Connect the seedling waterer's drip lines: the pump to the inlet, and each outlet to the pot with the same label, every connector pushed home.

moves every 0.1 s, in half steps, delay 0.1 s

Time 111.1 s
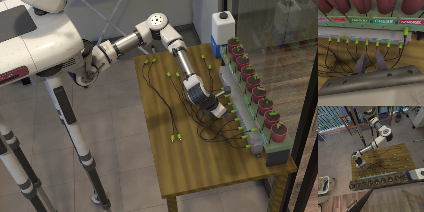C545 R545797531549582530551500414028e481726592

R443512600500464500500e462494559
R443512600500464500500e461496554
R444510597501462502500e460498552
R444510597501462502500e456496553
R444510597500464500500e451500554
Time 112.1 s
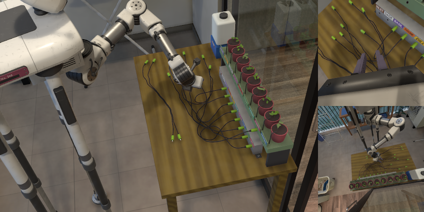C545 R515803583520582554594500465028e457724620

R446508596501464502500e439496538
R446510596501464502500e436500537
R446512596502464499500e433504537
R446518593500464500500e438504529
R447526590500466500500
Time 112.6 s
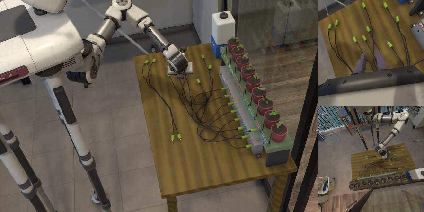C545 R500806609501582557600500498028e440724631

R449536586500466500500
R457544574500468500500e462526518
R466548561501472502500e479528512
R477542541501480502500e488524508
R485532524500486500500e493518504
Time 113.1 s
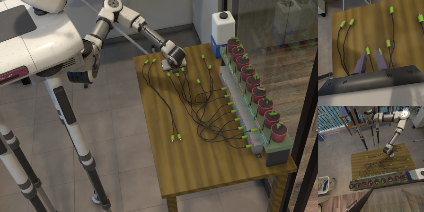C545 R488816629485582556597501526028e428729637

R495516511
hold
R500500500
hold
hold
R497504499
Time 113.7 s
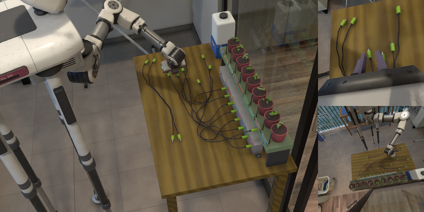C545 R487819631483582555595500530028e427732637

R494512499
R490524499500498500500
R488532500
R489528502
R494520502
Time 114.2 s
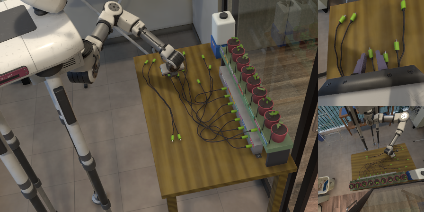C545 R485824631482582555595500531028e426735638

R500514500
R500512500
hold
R500502500
R500500500500500500472
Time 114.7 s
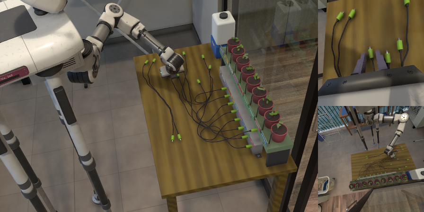C545 R485827631482582555595500531028e426737638

hold
hold
hold
hold
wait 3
R504484492500502500500
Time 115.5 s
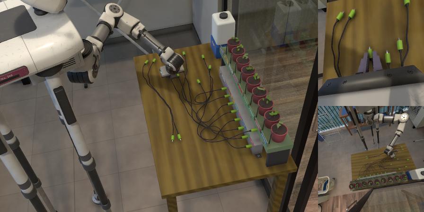C545 R484827631482582555595500531012e426737638

R511464483500506500500e505474497
R521442467500514500500e510458493
R530428454500524500500e515452490
R534416446500528500500e516446487
R535412444500530500500e516446485
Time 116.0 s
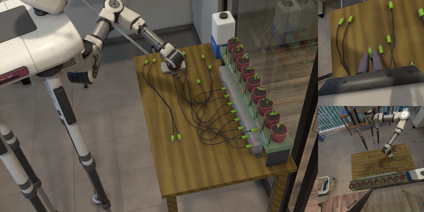C545 R490814623489582556598500518012e428730637

R535418436500530500500e521450481
R535424429500530500500
R535436419500530500500
R536452409500530500500e549476473
R535470400500530500500e562484467
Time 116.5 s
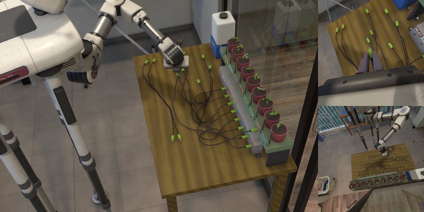C545 R499794604506582557600500490012e434718632

R533482394500530500500e568494462
R531494394500530500500e572502460
R529502392500532500500e573506454
R531506391500532500500e574508449
R531506391500530500500e572510446
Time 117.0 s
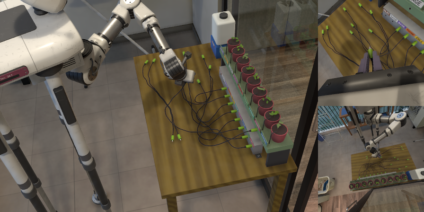C545 R508791576521582554593500463012e453716621

R537504392499530498500e569510440
R541504394499532498500e563510439
R547502397500532500500e559510437
R553500398498532501500e554510433
R557498400498532501500e548510435
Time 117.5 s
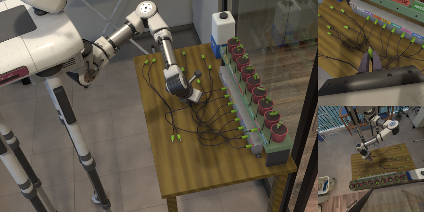C545 R519792547535582546579500438012e471719605

R560498403500532500500e544508435
R563498403499532498500e539510436
R564496405499532498500e535512436
R565496407500530500500e530510437
R565498407500532500500e528512436
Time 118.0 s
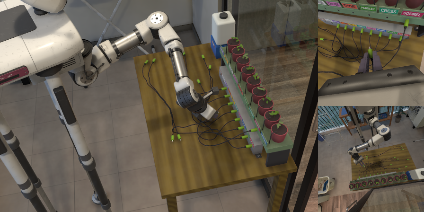C545 R535791521547582533558500418012e482721587

R567500406499532498500e524512439
R569502409499532498500e523516437
R574510416500532500500e521526441
R579522427500532500500e519534445
R580536447499530498500e515538457
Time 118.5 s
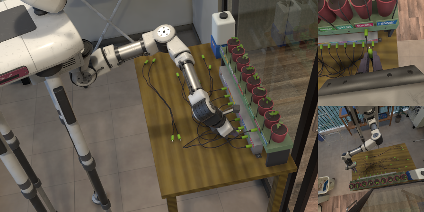C545 R554792497554582519532501405012e489726570

R575542468499526498500e511536469
R554540488499516498500e506530484
R533532500
R514518503
hold
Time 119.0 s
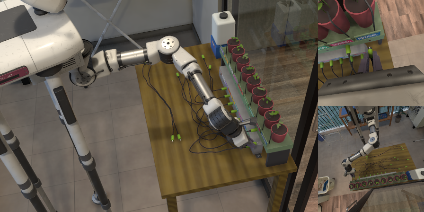C545 R568802491557582510517500401012e491734562

R501500502
hold
R503500501
R511498498499502503500
R519494497
R521496498
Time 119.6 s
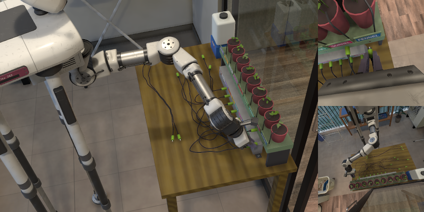C545 R569802491556582510517500401012e491735561

R514498500
R513500501
R513500501
R516500502
R518500505501498497500
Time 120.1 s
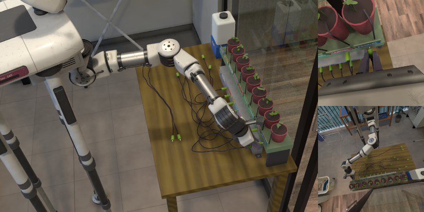C545 R573801491556583509516500401012e492736559

R522500507499498496500
R524500511
R524500511501500494500
R515500509
R512500507
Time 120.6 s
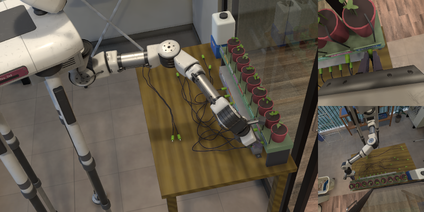C545 R575801491556583509517500401012e492737559

R505500504501500497500
R501500502e498490504
R498500501499500498500
R497500502
hold
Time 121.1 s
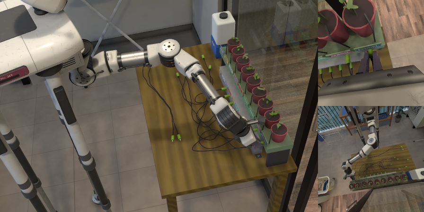C545 R575801491556582509517500401012e492736559

hold
R500500500500500500500
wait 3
R498500501500500500516
hold
hold
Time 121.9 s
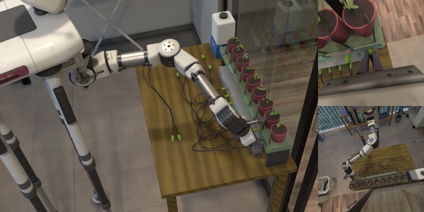C545 R575801491557582509516499401012e492736559

hold
hold
hold
R497494499
R487478499501500502500
R468468506501494502500
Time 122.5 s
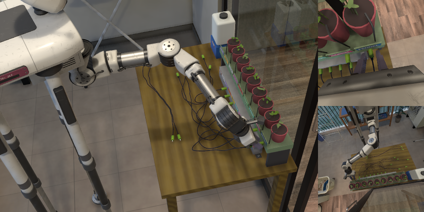C545 R574801491557582509516499401028e492736560

R439472523500484500500
R424484548500474500500e489468548
R425498576500470500500e487474557
R433506594500466500500e482480567
R441510603501466502500e480488568
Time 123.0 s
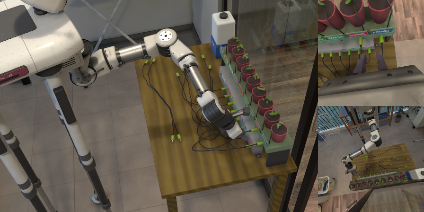C545 R559795500554582518532499405028e489729569

R446510607501466502500e478490565
R450512610501464502500e475494567
R450512610500464500500e470494568
R450510610500466500500e468492564
R450510610501466502500e465494564
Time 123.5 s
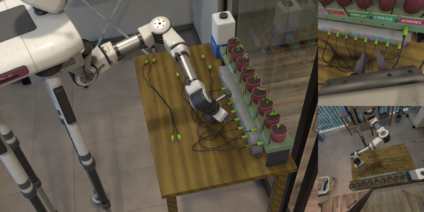C545 R545798528546582534559500420028e483726588

R451510607501464502500e462496563
R451512607500466500500e458498564
R451510607500466500500e454496564
R451510607501466502500e451496561
R451510607501466502500e449498557
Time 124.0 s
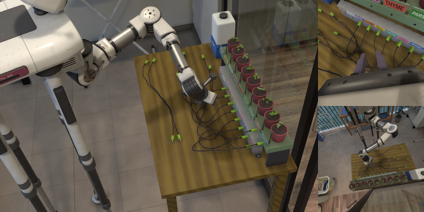C545 R531801557534582546581500442028e472725606

R451510607500466500500e445498555
R449510605500466500500e441498556
R451510604501466502500e440498551
R451510604501466502500e440498547
R452512606500466500500e436498545
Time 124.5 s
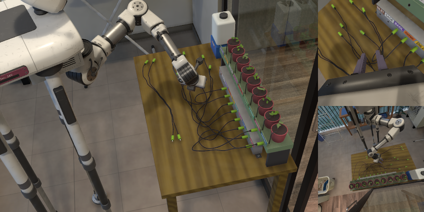C545 R518804585517582554595500469028e457724621

R451514604500466500500e437498539
R453518603501468502500
R453526600503468501500
R456538593502468499500e451518527
R462548580500470500500e464526521
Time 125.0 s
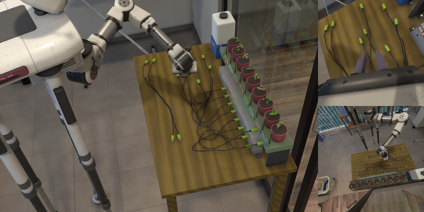C545 R505809613500582557600501500028e441726631

R470550563500474500500e478530514
R480542542500482500500e487522509
R489528524500490500500
R497512509
hold
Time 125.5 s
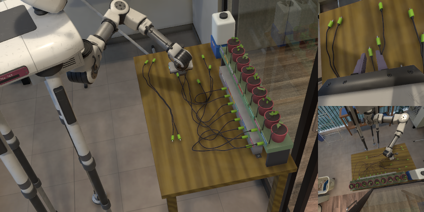C545 R498820628488582556598500520028e435731635

R500500500500500500500
hold
R500502500
R498506501
R496514505500498500500
R494524506
R494528506
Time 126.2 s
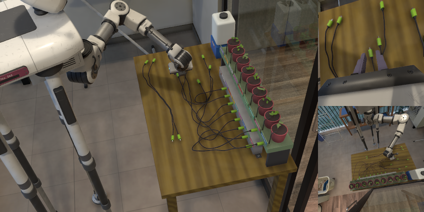C545 R497821629488582556598500521028e434733635

R496524505
R498516504
R498514501
R500510500
hold
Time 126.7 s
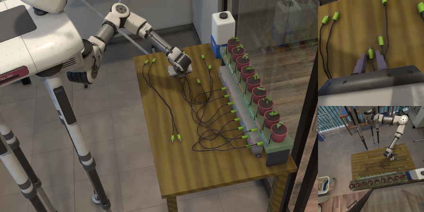C545 R496827630488582556598500521028e434737635

R500502500
R500502500500498500472
hold
R500502500500500500500
hold
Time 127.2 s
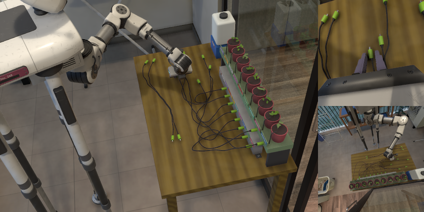C545 R497827630487582556598500522017e435737635

hold
hold
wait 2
R499486498500502500500
R498466497500508500500e493472500
R499436496500518500500e479446502
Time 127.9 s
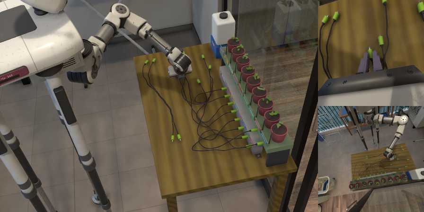C545 R496826629488582556598500520012e434737635

R501414490500526500500e468432502
R501402483500532500500e461426499
R498400472500534500500e461424495
R497410452500536500500e467440493
R498426432500536500500e476478499
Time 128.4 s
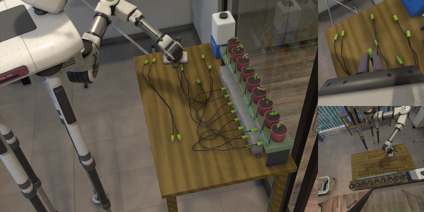C545 R496802624504582557600500494012e426719635

R498450413500536500500e497502499
R502474401500536500500e520498494
R504492394500536500500e543496486
R510504391500536500500e559500480
R519508391498536501500e568510479
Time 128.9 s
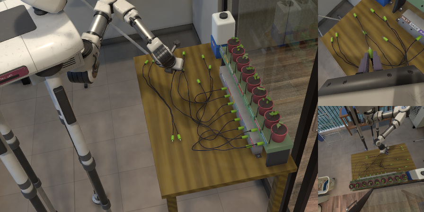C545 R496793599522582553592500461012e427715634

R529510395498536501500e575512472
R542510400500536500500e577510468
R555510409500538500500e572512464
R571508422499538498500e560512468
R581508434497538499500e549514473
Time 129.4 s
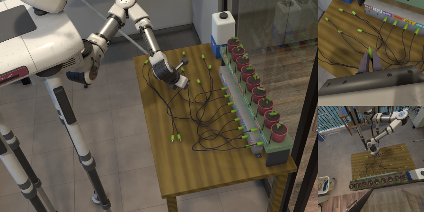C545 R507796573538582543574501433012e447718626

R592506444498538501500e545512473
R598508450500538500500e542514473
R601508453499538498500e537518476
R601508453499538498500e537518473
R600510451500538500500e540520469
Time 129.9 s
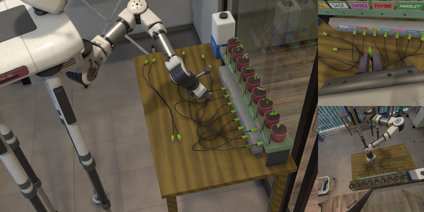C545 R532798558550582527547500412012e459722618

R597514451500536500500e538522470
R589516453499534498500e537526469
R576514459499528498500e532522472
R557512470499518498500e525518476
R537508480
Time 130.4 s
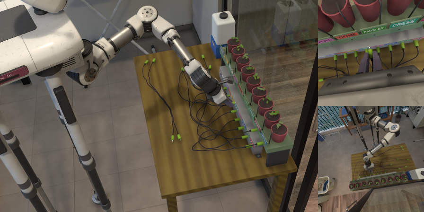C545 R555801546556582511519500402012e469727609

R516506492500502500500
hold
R501500502
hold
hold
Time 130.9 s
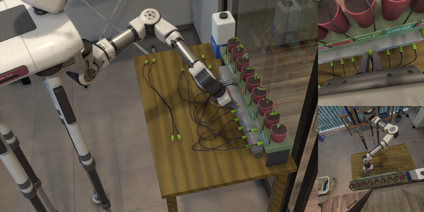C545 R559802545556582510517500401012e472729607

R511498498
R521496496
R521498496
R516500499
R513500501
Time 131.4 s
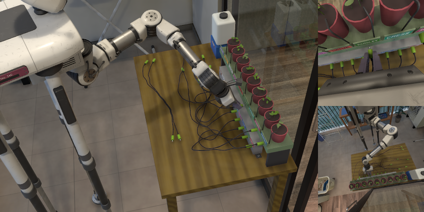C545 R562801544556582510517500401012e474730605

R511500502
R514500503
R515500505501500497500
R518500505
R519500507
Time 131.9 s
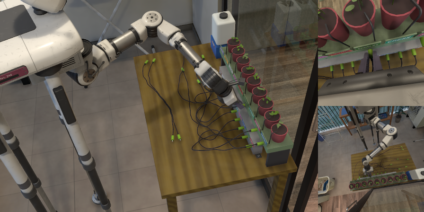C545 R565801544556582510517500401012e474731604

R514500507501498497500
R513500506
R509500503e501494497
R504500502501500497500
R500500500
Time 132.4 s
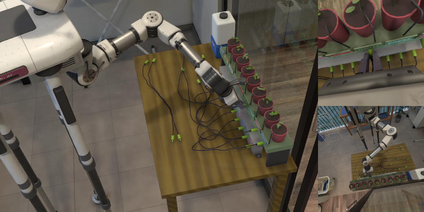C545 R565801544556582510517500402012e475731604

R497500499
R497500499500500500500
hold
hold
R497500499500500500516
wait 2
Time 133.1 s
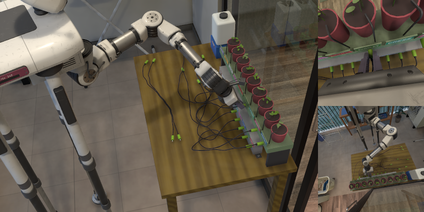C545 R565801544557582510517500401012e474730604

hold
hold
hold
R498498501
R490486499
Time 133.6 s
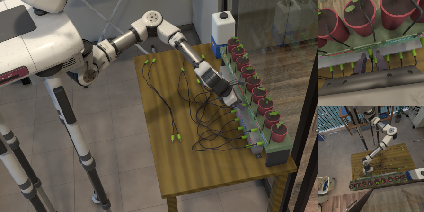C545 R565801544557582510517500401028e474730604

R481472500
R467468508500490500500
R453474516500476500500e487470509
R449488529500468500500e488476508
R453500541500464500500e488486510
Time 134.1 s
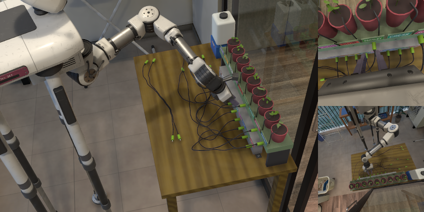C545 R557795546556582516528500404028e472726606

R456512550501462502500e489496512
R460516555501460502500e492504510
R466516558500460500500e488502515
R470516560500460500500e488504515
R473516561500462500500e488506515
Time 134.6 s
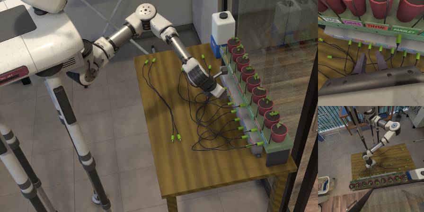C545 R546798560547582534560499420028e468724610

R473514561501462502500e490508514
R473512561501460502500e488506515
R473512561500460500500e489504512
R473512561500462500500
R474512563500462500500
